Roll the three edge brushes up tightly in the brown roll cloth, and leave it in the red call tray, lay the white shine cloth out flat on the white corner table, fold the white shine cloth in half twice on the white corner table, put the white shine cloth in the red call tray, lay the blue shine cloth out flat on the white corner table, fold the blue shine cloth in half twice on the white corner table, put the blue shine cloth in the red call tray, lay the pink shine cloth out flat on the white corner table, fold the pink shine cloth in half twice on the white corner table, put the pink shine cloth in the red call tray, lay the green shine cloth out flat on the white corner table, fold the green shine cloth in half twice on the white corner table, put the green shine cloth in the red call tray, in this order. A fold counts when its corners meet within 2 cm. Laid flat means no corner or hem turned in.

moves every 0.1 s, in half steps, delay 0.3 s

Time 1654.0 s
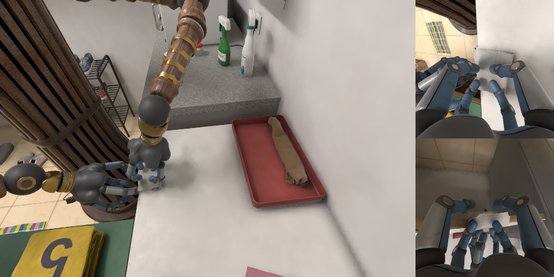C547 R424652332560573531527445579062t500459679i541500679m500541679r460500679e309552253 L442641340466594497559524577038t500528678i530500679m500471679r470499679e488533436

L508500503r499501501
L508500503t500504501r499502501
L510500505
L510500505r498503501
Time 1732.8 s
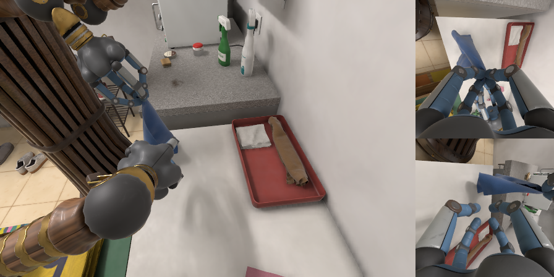C547 R466603327492564576566446553034t500473679i527500679m500527679r473500679e374591260 L450579364547588500557470577007t500514675i513500674m500488674r490502673e482501443

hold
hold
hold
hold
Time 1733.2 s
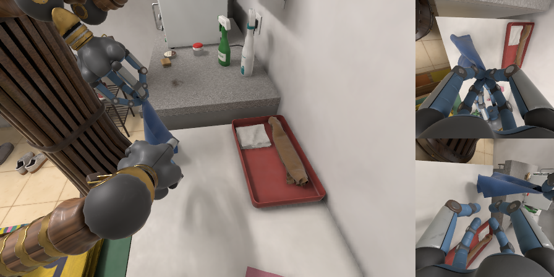C547 R466603327492564576566446553034t500473679i527500679m500527679r473500679e374591260 L450579364547588500557470577007t500514675i513500674m500488674r490502673e482501443

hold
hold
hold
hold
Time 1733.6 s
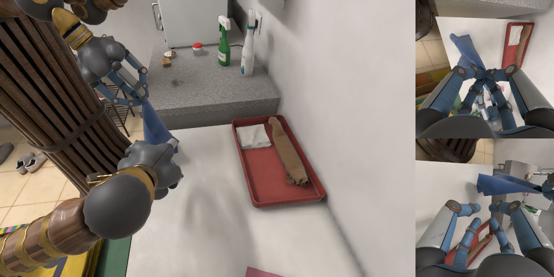C547 R466603327492564576566446553034t500473679i527500679m500527679r473500679e374591260 L450579364547588500557470577007t500514675i513500674m500488674r490502673e482501443

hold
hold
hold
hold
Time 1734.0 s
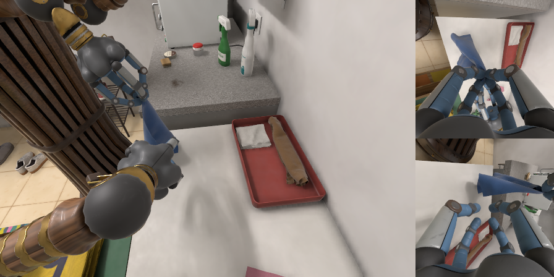C547 R466603327492564576566446553034t500473679i527500679m500527679r473500679e374591260 L450579364547588500557470577007t500514675i513500674m500488674r490502673e482501443

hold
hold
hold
R496498500502500500500 L498498502502504502500
